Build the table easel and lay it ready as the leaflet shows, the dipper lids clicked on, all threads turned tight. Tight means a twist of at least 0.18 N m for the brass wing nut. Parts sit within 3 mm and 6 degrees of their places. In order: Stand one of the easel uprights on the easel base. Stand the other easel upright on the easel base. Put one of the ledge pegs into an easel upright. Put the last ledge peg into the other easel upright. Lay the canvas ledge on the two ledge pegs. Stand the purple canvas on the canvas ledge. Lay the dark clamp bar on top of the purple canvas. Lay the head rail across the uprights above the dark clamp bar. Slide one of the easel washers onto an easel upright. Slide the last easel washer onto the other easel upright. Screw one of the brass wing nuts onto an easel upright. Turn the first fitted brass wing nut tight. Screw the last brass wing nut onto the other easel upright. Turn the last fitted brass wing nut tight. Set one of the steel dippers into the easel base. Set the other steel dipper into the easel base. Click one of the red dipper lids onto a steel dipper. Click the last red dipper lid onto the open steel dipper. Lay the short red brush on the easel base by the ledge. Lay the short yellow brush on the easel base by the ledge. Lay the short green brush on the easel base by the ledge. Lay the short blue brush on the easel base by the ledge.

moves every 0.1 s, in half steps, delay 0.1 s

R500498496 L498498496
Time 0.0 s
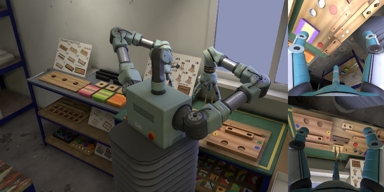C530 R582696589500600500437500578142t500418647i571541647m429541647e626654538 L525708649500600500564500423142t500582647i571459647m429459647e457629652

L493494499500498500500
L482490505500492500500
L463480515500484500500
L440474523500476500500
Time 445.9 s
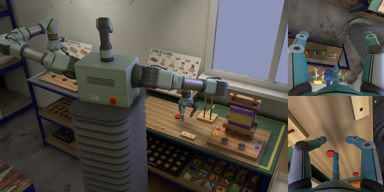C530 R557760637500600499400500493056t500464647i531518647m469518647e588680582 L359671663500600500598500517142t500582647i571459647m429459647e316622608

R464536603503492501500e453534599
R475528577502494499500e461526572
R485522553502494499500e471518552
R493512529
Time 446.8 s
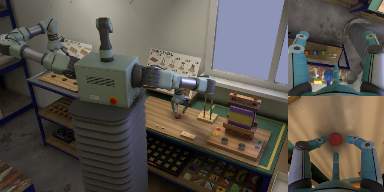C530 R551767657500600500401500487056t500464647i531518647m469518647e581685597 L359671663500600500598500517142t500582647i571459647m429459647e316622608

hold
hold
R503498496
hold
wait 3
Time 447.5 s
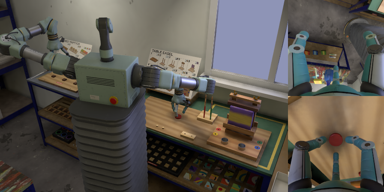C530 R551767657500600500401500487056t500464647i531518647m469518647e581685597 L359671663500600500598500517142t500582647i571459647m429459647e316622608

R502504499
R502510499
R502520499
R501526497
R501528497
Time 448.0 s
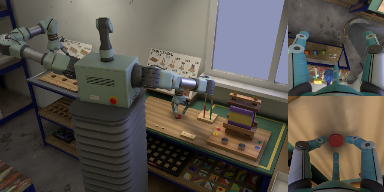C530 R551770657500600500401500487056t500464647i531518647m469518647e580687597 L359671663500600500598500517142t500582647i571459647m429459647e316622608

R501526497
R502518499
R502510499
R501504497
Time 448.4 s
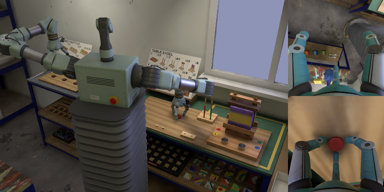C530 R552774657500600500401500487056t500464647i531518647m469518647e579689598 L359671663500600500598500517142t500582647i571459647m429459647e316622608

hold
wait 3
R501500497
hold
R501502497
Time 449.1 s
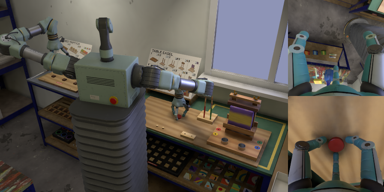C530 R552775657500600500401500487056t500464647i531518647m469518647e579689598 L359671663500600500598500517142t500582647i571459647m429459647e316622608

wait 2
R501500497t500505500i496498500m504498500
hold
Rt500505500i496498500m505498500
R502500499t500505500i496498500m505498500
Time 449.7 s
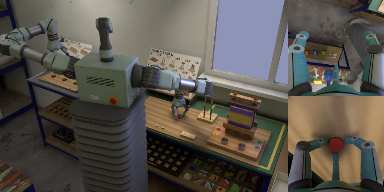C530 R551775657500600500401500487050t500468647i531518647m472516647e579689598 L359671663500600500598500517142t500582647i571459647m429459647e316622608

Rt500505500i496497500m504498500
Rt500505500i495497500m504497500
Rt500505500m504497500
R503498501t500502500m505497500
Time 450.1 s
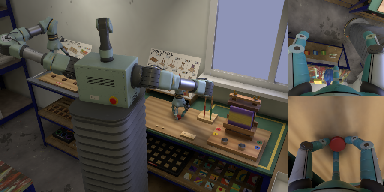C530 R551774657500600499401500487043t500474647i530517647m476514647e579689598 L359671663500600500598500517142t500582647i571459647m429459647e316622608

Rt500505498i491495497m507496497
R502500499t500515493i479488491m519489490
Rt500524488i469482483m529483482
Rt500525487i467481482m531483480
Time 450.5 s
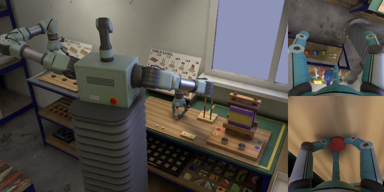C530 R552775657500600500401500487039t500476646i528516646m478513646e579689598 L359671663500600500598500517142t500582647i571459647m429459647e316622608

Rt500524488
hold
R501500497m530484481
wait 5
R501496497
R501494497
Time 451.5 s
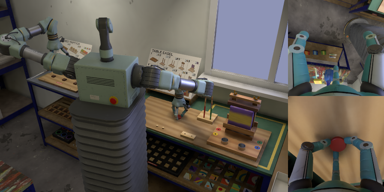C530 R552775657500600500401500487038t500476646i528516646m478512646e579689598 L359671663500600500598500517142t500582647i571459647m429459647e316622608

R501488497
R500480500
R500470500500502500500
R502464499
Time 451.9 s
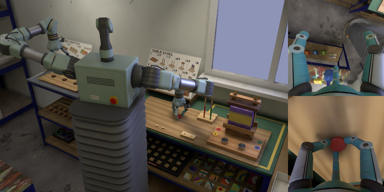C530 R552772657500600500401500487038t500476646i528516646m478512646e580688597 L359671663500600500598500517142t500582647i571459647m429459647e316622608

R501464497
R501472497
R499482498
hold
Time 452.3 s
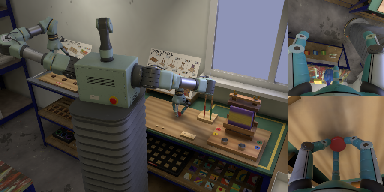C530 R552768657500600500401500488038t500476646i528516646m478512646e581686597 L359671663500600500598500517142t500582647i571459647m429459647e316622608

hold
hold
R501498497
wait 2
R503496485m531485481
R509494470
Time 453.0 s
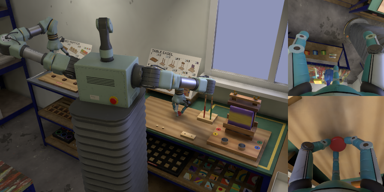C530 R552767657500600500401500488038t500477646i528516646m478513646e581685597 L359671663500600500598500517142t500582647i571459647m429459647e316622608

R517492446
R526488425501502502500
R534484401
R544478382500504500500
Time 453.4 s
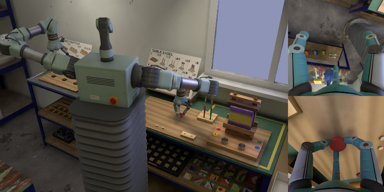C530 R555766646500600500401500489038t500477646i528516646m479513646e586683587 L359671663500600500598500517142t500582647i571459647m429459647e316622608

R552474371
R558470365500504500500
R564466369
R569466369i467483482
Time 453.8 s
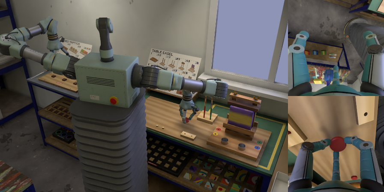C530 R564762625500600500400500491038t500477646i529516646m479513646e592676566 L359671663500600500598500517142t500582647i571459647m429459647e316622608

R576464374500502500500
R580466377
R586468380500504500500
R590472384
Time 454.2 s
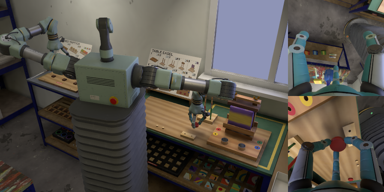C530 R576756605500600501400500492038t500477646i528516646m478513646e593663545 L359671663500600500598500517142t500582647i571459647m429459647e316622608

R599478391500504500500
R604486397500504500500
R611500410500504500500
R613512422500504500500
